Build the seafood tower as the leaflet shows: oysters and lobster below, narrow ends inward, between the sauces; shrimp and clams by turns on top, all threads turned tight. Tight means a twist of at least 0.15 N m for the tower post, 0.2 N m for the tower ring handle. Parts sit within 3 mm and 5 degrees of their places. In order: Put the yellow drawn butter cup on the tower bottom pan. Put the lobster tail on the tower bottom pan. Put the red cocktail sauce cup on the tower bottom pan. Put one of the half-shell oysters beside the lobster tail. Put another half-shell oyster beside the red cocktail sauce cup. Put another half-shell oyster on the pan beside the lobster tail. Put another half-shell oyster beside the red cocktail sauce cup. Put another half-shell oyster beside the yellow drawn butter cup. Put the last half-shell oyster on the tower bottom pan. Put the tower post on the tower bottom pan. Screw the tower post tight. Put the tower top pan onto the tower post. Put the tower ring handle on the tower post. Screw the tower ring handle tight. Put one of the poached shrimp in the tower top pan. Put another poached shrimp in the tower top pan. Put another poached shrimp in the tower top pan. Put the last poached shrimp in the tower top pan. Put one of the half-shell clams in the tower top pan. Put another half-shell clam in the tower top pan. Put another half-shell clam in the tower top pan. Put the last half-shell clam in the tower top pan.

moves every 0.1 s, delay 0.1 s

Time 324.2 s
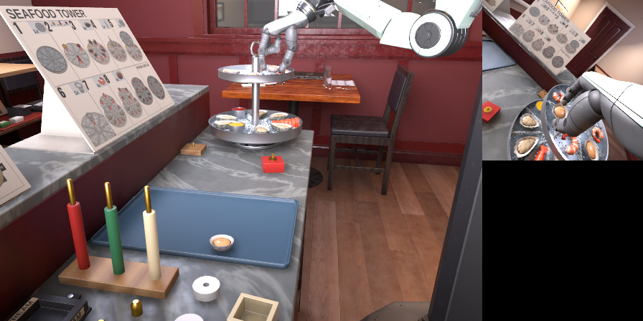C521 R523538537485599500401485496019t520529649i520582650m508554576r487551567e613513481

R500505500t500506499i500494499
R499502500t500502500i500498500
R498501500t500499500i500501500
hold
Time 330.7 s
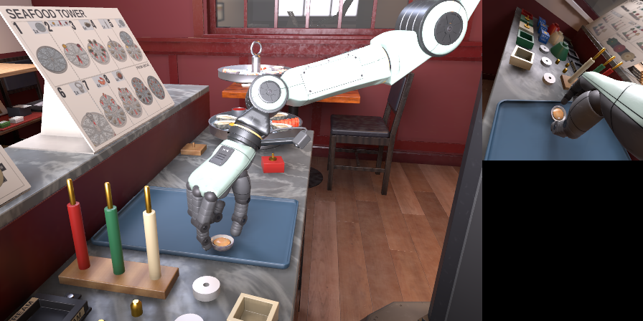C521 R491595396498600498428497431029t520523649i520590650m508553589r487548579e589508441

R500502500
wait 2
Rt500504499i500498500
Rt500505499i500496500
Rt500505500
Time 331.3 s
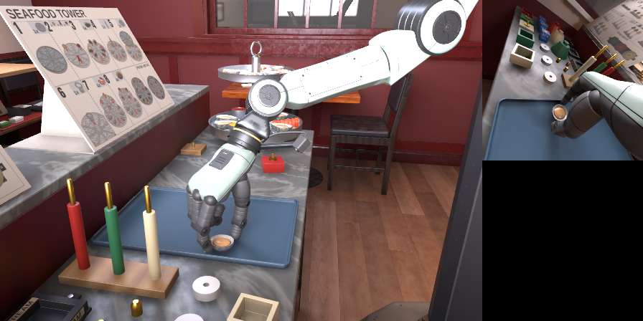C521 R491596397498600498428497431028t520523649i520588650m508553589r487548579e589508441

Rt500503500i500496500
Rt499503500i500496500
Rt499500500i499500500
Rt500504499i500497499m500500499r500500499
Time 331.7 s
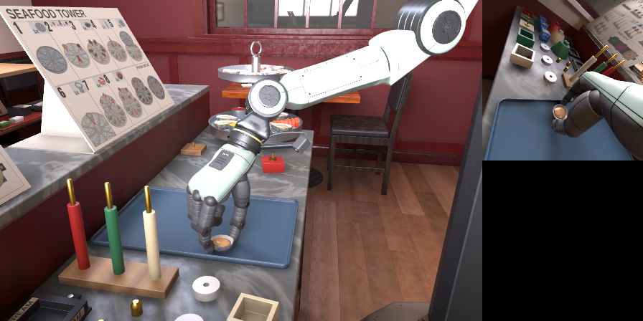C521 R491596396498600498428497431022t520528649i520584650m508553589r487548579e589508441

Rt501507499i501493499m500499496r500500496
hold
Rt501507499i501493499m500500496r500500496
Rt501508499i501493499m500500496r500500497
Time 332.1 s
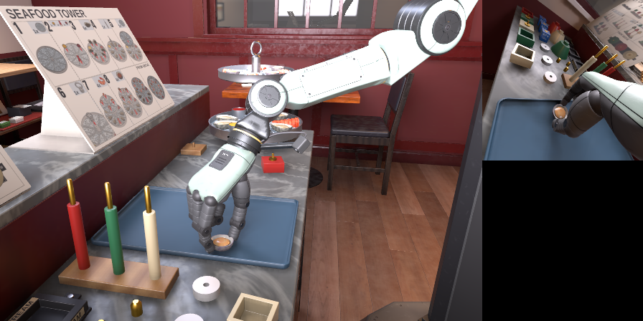C521 R491596396498600498428497431020t520529648i520583650m508552586r487548576e589508441

Rm500500496r500500497
Rm500500496r500501497
R500496500
R500488501i501492498m500500496r500501497
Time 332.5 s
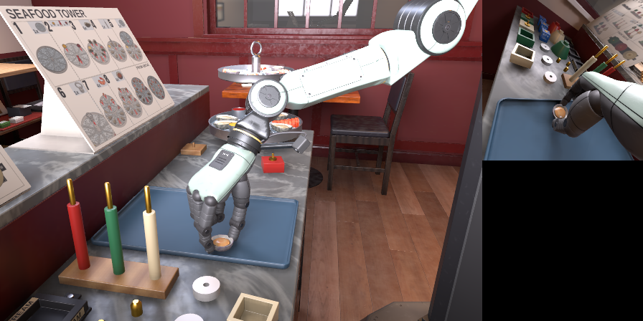C521 R491596396498600498428497431019t520529649i520584650m508552581r487549572e589508441

R497478505500502500500
R493469511500504500500m500501497r500501497
R488464522501505499500
R482462534501506499500
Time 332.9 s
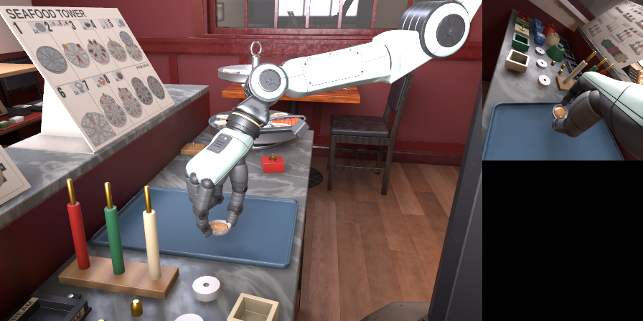C521 R490587399497600498426497433020t520529649i520583650m508552577r487550569e592509443

R478463543500507499500m500501499r500501499
R477467548501507499500
R478470551501507499500
R479473553501507499500
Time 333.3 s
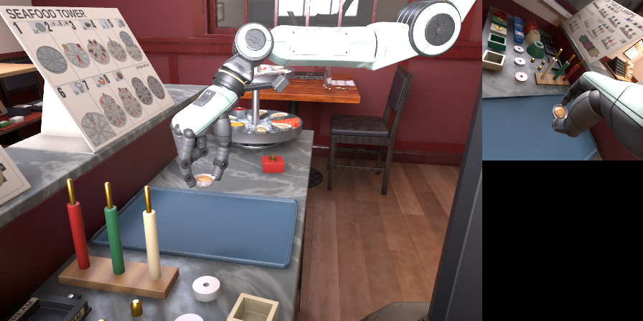C521 R481571417498600499420498441020t520529649i520583650m508554576r487551568e589508448

R481474554501507499500
R483476555501508499500
R484477556501508499500
R487478557501507499500
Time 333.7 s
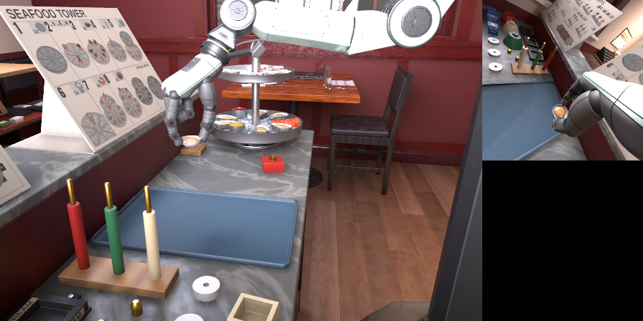C521 R473560441499600500413499450020t520529649i520583650m508554576r487551567e583505456

R490479558501507499500
R492480559501507498500
R495481559501507498500
R497481560501507499500
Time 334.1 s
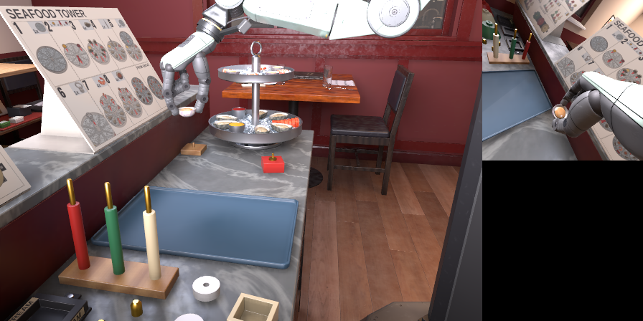C521 R468550466502600500408502460020t520529649i520583650m508554576r487551567e577500465

R500482560501507499500
R503483560501508499500
R507485560501508499500
R509485560501507499500
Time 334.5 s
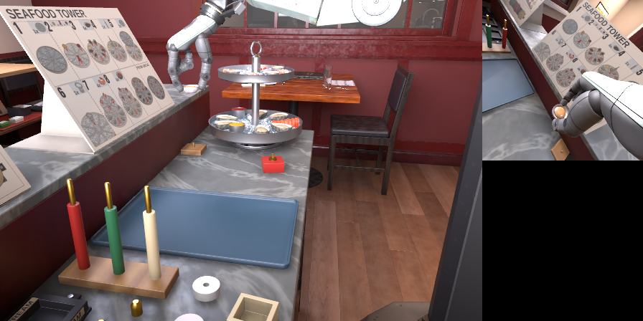C521 R468542493503600500404503471020t520529649i520583650m508554576r487551567e574495476

R512486559501507498500
R514487559501507498500
R517488559501507499500
R520489558501507499500
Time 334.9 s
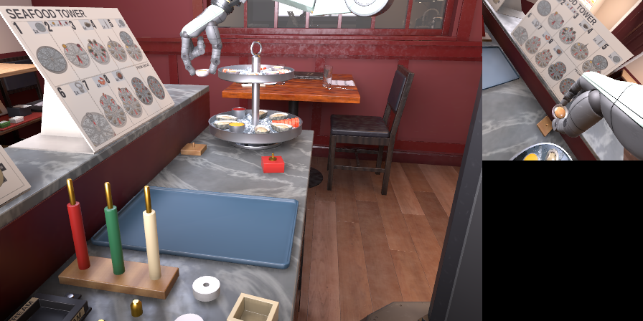C521 R474536520506600501402506481020t520529649i520583650m508554576r487551567e573490488

R523491557501507499500
R525491557501507499500
R527494556501507498500
R529496555500508498500
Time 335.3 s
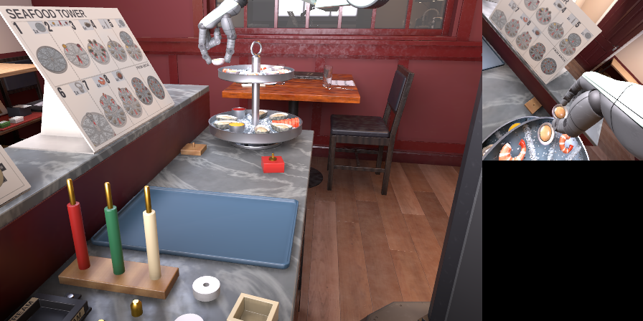C521 R484532545507600501401507492020t520529649i520583650m508554576r487551567e576486500

R529501550500507499500
R526504543501506499500
R520508531501505499500
R511509517
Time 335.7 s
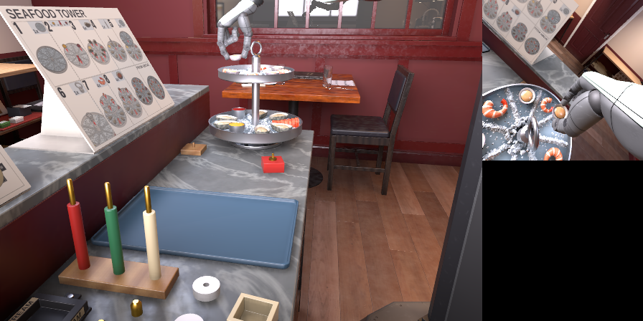C521 R496532568509600499400509502020t520529649i520583650m508554576r487551567e581482510

R504508506501501500500
R501503501
hold
hold
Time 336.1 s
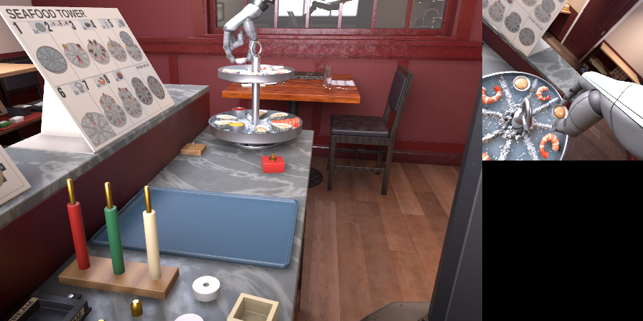C521 R499535572509600500401509505020t520529649i520583650m508554576r487551567e582481512

R500500500
hold
hold
hold
hold
